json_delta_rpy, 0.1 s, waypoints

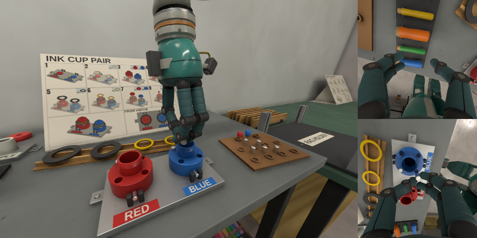R 374 -118 109, -6 -3 -100, -98 -19 7, 0, tips 0 -9 145, 12 12 147, -12 5 145. L 396 249 114, -1 2 -100, 29 -96 -2, 53, tips 0 36 146, 12 -35 146, -12 -35 146. Base. Head -23 20. Camera 193 -36 210, 86 -37 -34, -40 -92 0

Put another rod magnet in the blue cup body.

{"right": {"position": {"x": 0.9, "y": 4.4, "z": -26.8}, "rotation": {"roll": 0.0, "pitch": -0.1, "yaw": 0.5}, "thumb": {"thumb_x": 0.0, "thumb_y": 4.9, "thumb_z": -2.4}, "index": {"index_x": 0.0, "index_y": -6.6, "index_z": -2.6}, "middle": {"middle_x": 0.0, "middle_y": 0.1, "middle_z": 0.0}}, "left": {"position": {"x": 0.4, "y": -1.3, "z": 0.3}, "rotation": {"roll": 0.1, "pitch": -0.1, "yaw": -0.3}, "thumb": {"thumb_x": 0.0, "thumb_y": 0.6, "thumb_z": -0.1}, "index": {"index_x": 0.0, "index_y": -0.7, "index_z": 0.0}, "middle": {"middle_x": 0.0, "middle_y": -0.1, "middle_z": 0.0}}, "base": {"forward": -0.4, "left": -0.7, "turn_left": 0.0}, "head": {"pan": 0.1, "tilt": 0.0}}
